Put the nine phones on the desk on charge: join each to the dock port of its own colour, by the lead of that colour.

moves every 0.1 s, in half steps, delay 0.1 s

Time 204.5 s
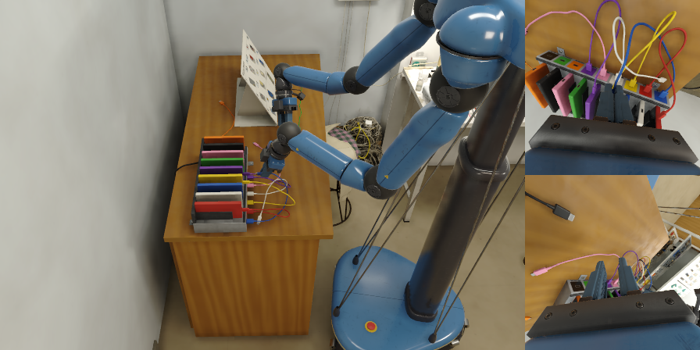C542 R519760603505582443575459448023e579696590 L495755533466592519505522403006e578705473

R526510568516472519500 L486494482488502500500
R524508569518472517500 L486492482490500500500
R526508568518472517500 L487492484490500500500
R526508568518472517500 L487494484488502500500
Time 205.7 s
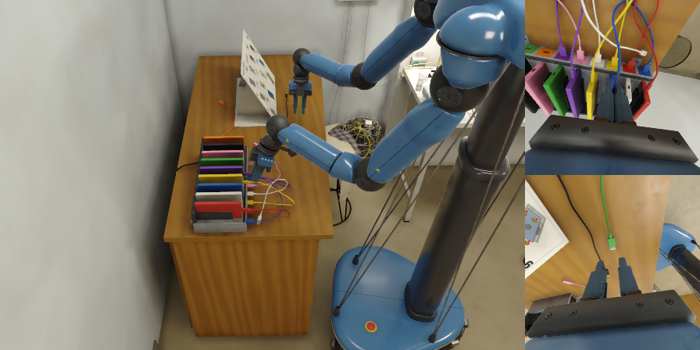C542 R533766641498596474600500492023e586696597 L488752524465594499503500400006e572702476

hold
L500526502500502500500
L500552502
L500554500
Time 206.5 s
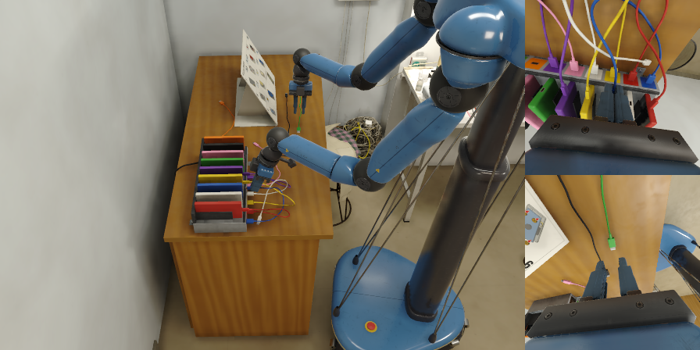C542 R533766641498597474600500492023e586696597 L487765524465594500501500400006e571702476

L494510499
L492506500
L492502500
L494498499
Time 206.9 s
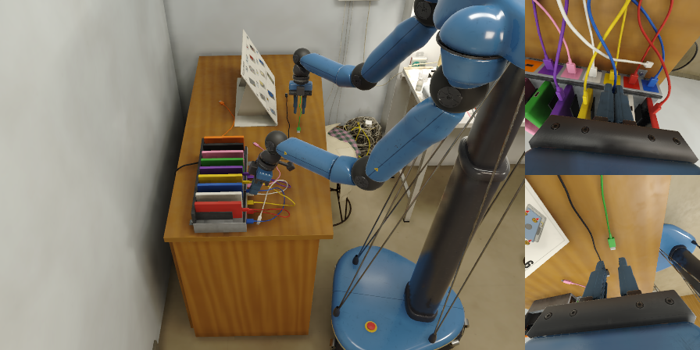C542 R533765641498597474600500492023e586696597 L486767524465594499502500400006e570701477

L494498499
L492500500500500502500
L490500500
L488498500501500504500
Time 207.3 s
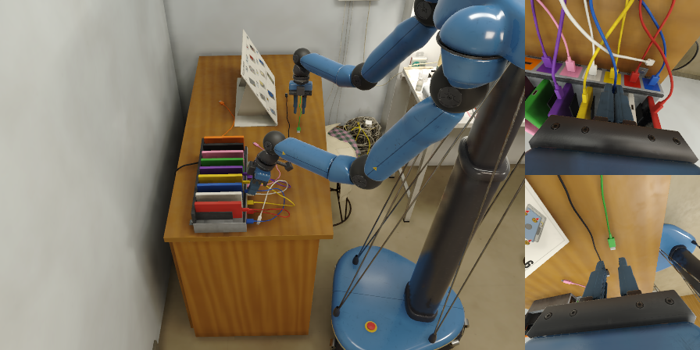C542 R533765641498597474600500492023e586696597 L485767524465594500502500400006e569701477

L484498501
L480498500499500504500
L476498501499500506500
L476500501
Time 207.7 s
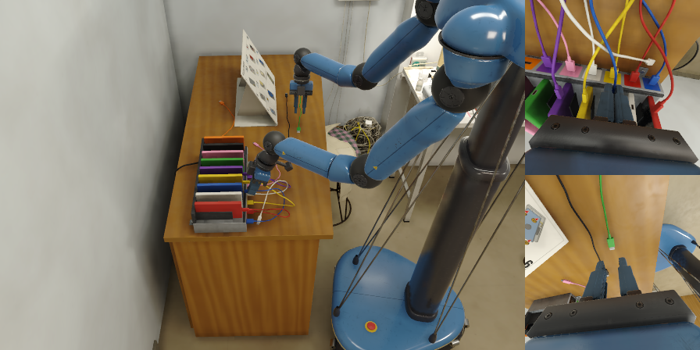C542 R533765641497597474600501492023e586696597 L484767524465594499502499400006e568700478

hold
hold
hold
L492500500500500500500
L500500500502500498500
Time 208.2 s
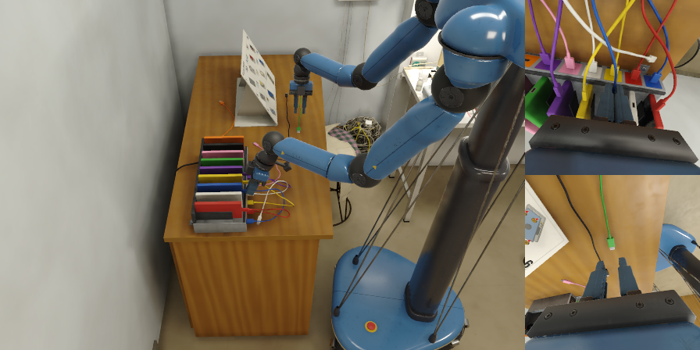C542 R533765641497597474600500492023e586696597 L483767524464593499502500400006e568700478

L504500501
L506500501500500500500
hold
hold
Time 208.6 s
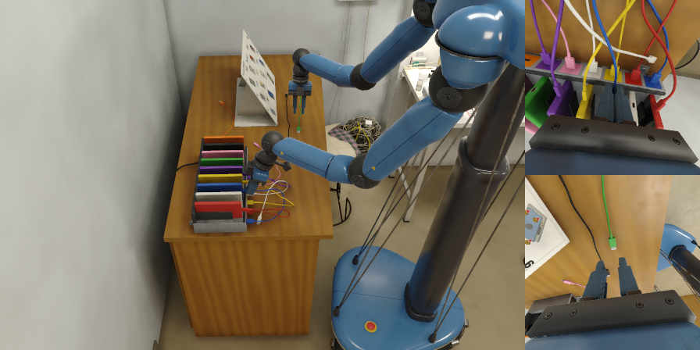C542 R532765641498597474600500492023e586696597 L484767524465594499502500400006e568701478

L500500500
L496500499
hold
hold
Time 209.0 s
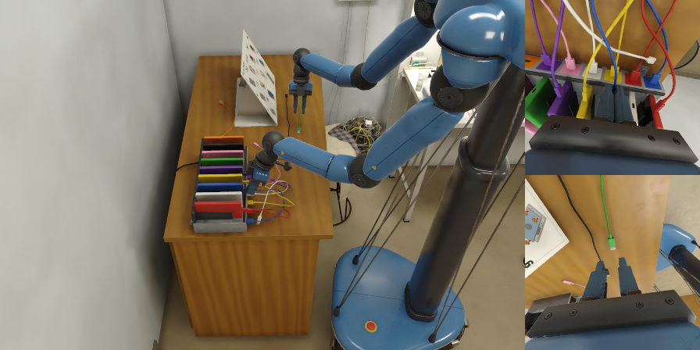C542 R533765641498597474600500492023e586696597 L484767524465594499502500400006e568700478

hold
L498500500500500500512
hold
L500500500
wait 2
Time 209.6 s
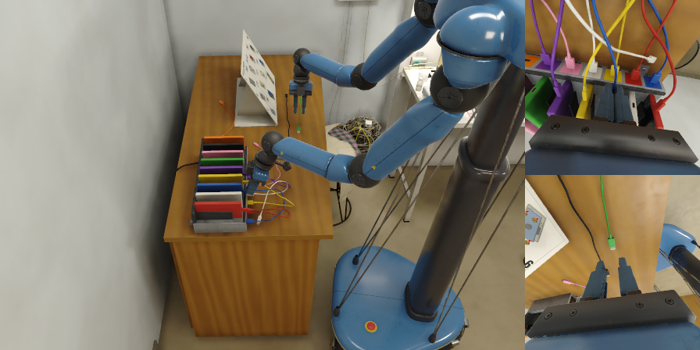C542 R533765641498597474600500492023e586696597 L483767524465594499502500400017e568700478

hold
L502494500
L506464501
R500502500 L513436502
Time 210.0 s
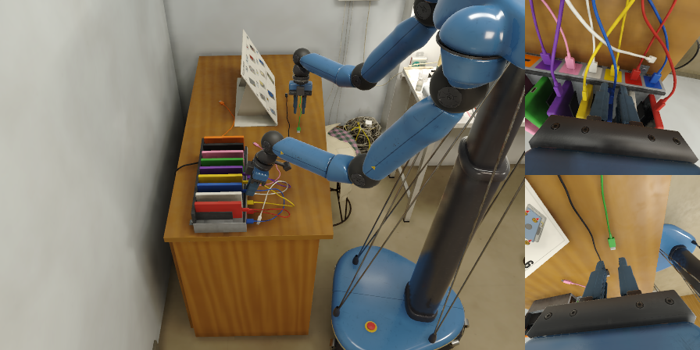C542 R533765641498597474600500492023e586696597 L484766524465594499502500400018e569701477

R502514498 L515432501500502500500
R502524498 L514444499
R502518498 L510468498
L504490499
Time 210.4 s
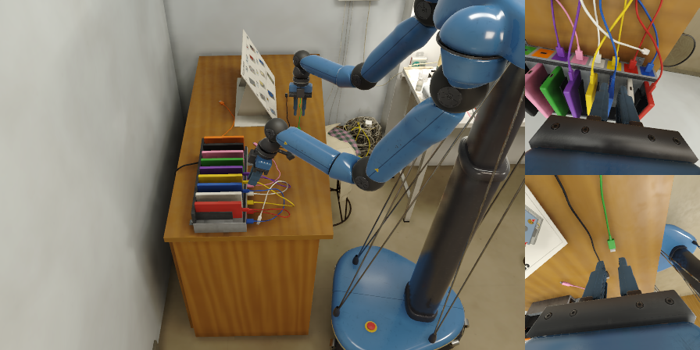C542 R533769641498596474600500492023e586696597 L487753524465594500501500400018e571702476

hold
hold
R500526500500502500500
R502552500
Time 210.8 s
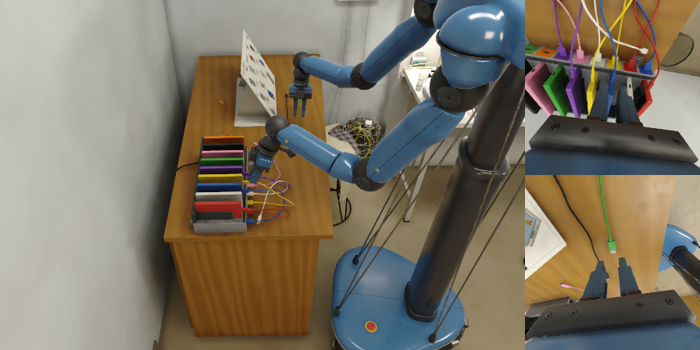C542 R533770641497597474600500491023e585695598 L487752524465594500501500400018e571702476

R502558500500502500500
R500550500
R500540500
R500530500
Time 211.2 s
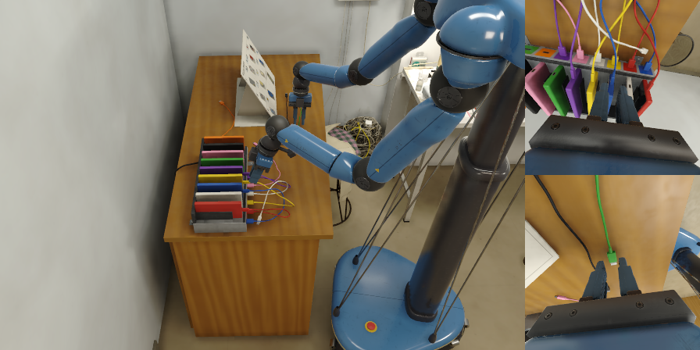C542 R533782641497596474600500490023e582692602 L487752524465594500501500400018e571702476

R502522500
R502514500
R502508500
hold
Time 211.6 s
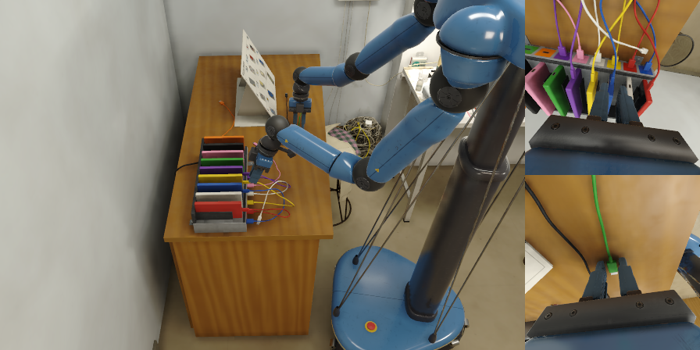C542 R533786641497596474600500490023e580689604 L487752524465594500501500400018e571702476

hold
R500500500500500500477
hold
hold
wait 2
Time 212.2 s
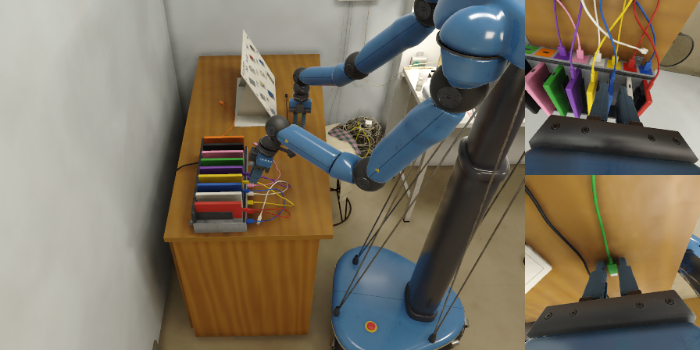C542 R533787641497597474600500490015e580689604 L487752524465594500501500400018e571702476

hold
R500498500
R500490502
R499480506
R502470508
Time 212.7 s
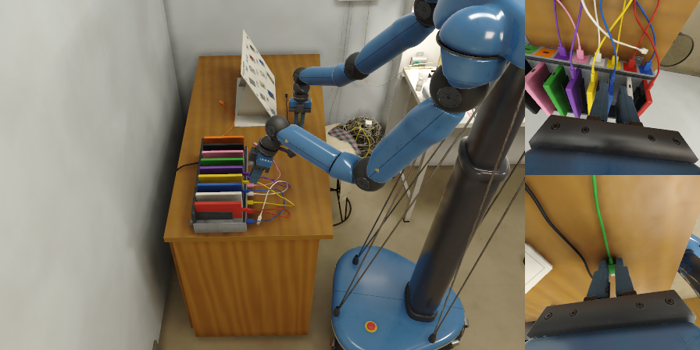C542 R533785641497597474600500490015e581690603 L487752524465594500501500400018e571702476

R502466510
R501476506
hold
hold
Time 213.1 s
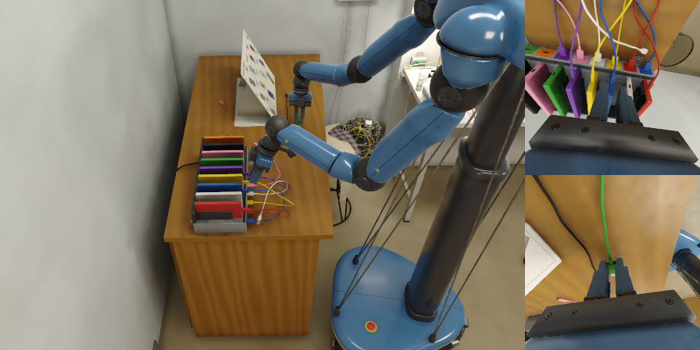C542 R533779643497597474600500490015e583692602 L487752524465594500501500400018e571702476

hold
R498492468494508493500
R494484432489516486500
R493482407484520481500
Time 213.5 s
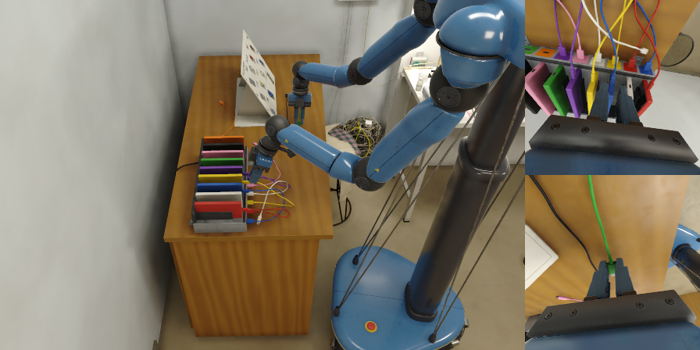C542 R533778636501595470599495484015e583694598 L487752524465594500501500400018e571702476

R495482397483524479500
R496482393485524478500
R496482393486524480500
R496482393486524482500
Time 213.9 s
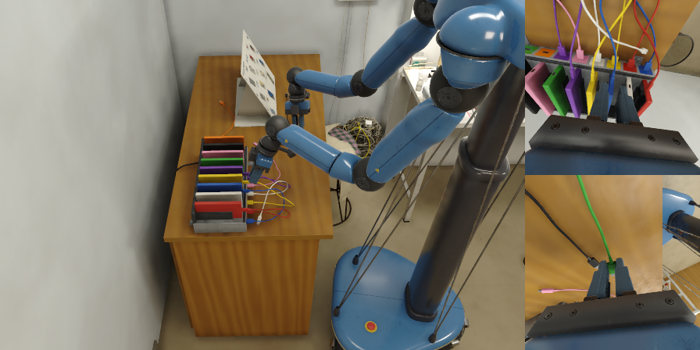C542 R532774613509591460592477468015e586700587 L487752524465594500501500400018e571702476

R494480393488524482500
R491478394489524484500
R489474394489524484500
R487472395489524484500
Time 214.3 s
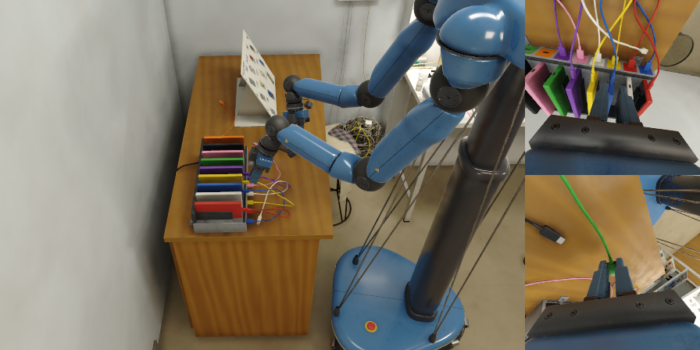C542 R530769589512586451581463455015e590704577 L487752524465594500501500400018e571702476

R483468397489524486500
R482466400491526486500
R476466403495528485500
R467470419499530486500
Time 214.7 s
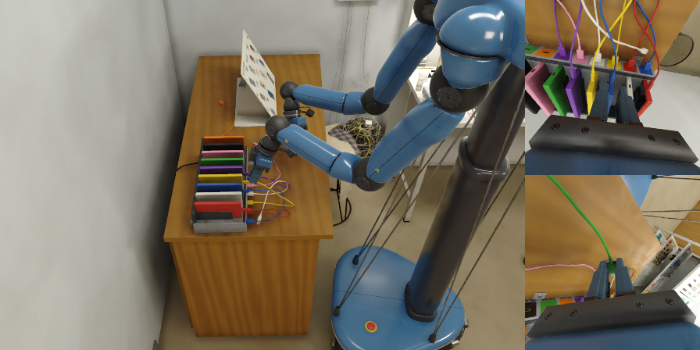C542 R526762567511582444566452442015e593706571 L487752524465594500501500400018e571702476

R457476439506532489500
R450484465511534494500
R447492488516532497500
R444498507518530500500
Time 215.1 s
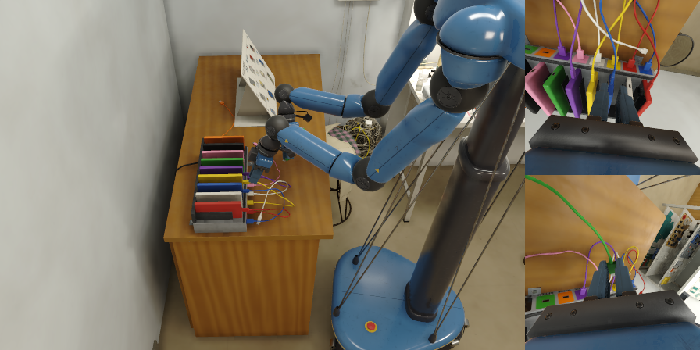C542 R515759559503586449547454425015e591705568 L487752524465594500501500400018e571702476

R445502519521530504500
R446504527524528505500
R448504533524528507500
R448506537524528507500
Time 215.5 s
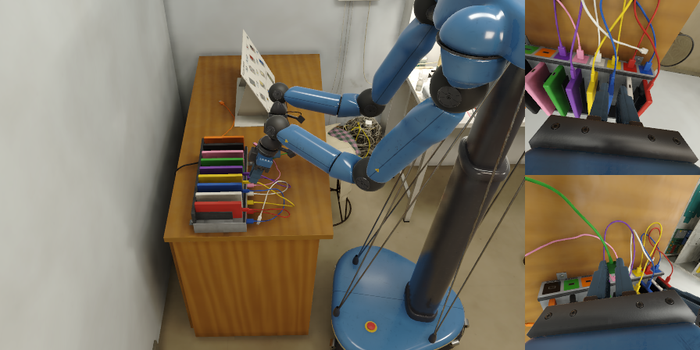C542 R503760564491593465530469410015e587704568 L487752524465594500501500400018e571702476

R451508541524526507500
R453508542526526509500
R456508544527526511500
R458508543527524511500
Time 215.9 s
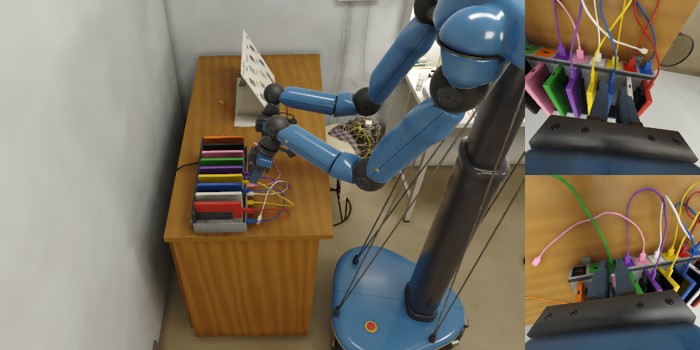C542 R493762573480597486512488401015e583703567 L487752524465594500501500400018e571702476

R463508540525522511500
R479504525514514507500
R493500507505504503500
hold
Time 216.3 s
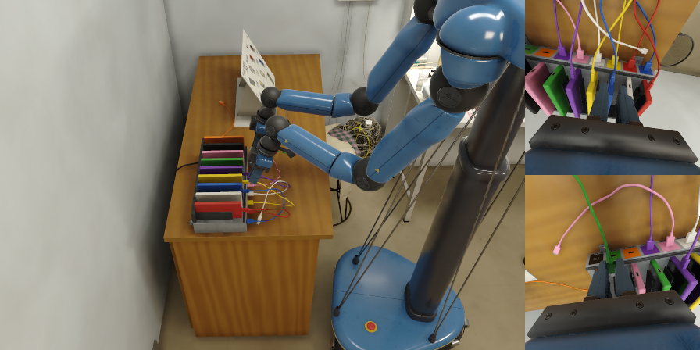C542 R487763579474597500501500400015e582702567 L487752524465594500501500400018e571702476

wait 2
R502500500
hold
R502502500
hold
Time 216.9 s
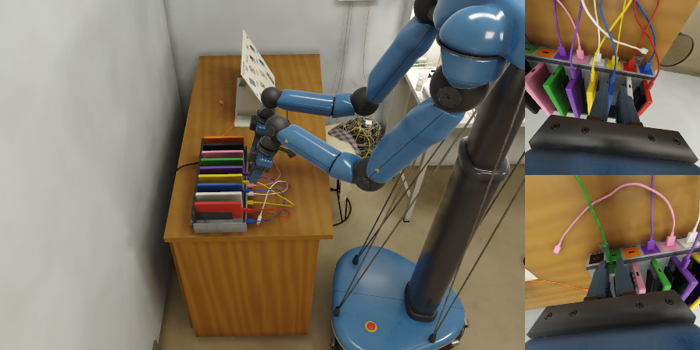C542 R488763579474597500502500400015e582702566 L487752524465594500501500400018e571702476

hold
hold
R502528500
R500554500
R500558500
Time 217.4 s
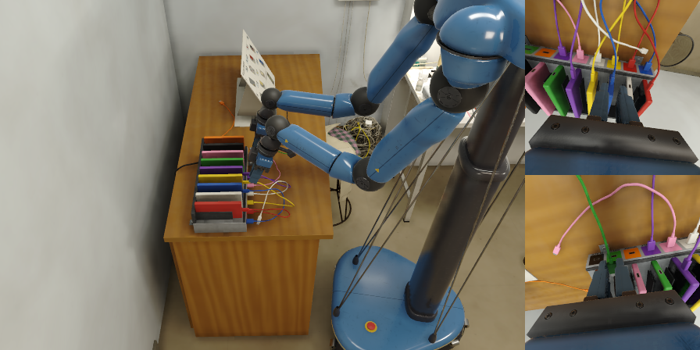C542 R488767579474597500502500400015e581702567 L487752524465594500501500400018e571702476

R500550500
R500540498500500500500
R498528498
R496518499
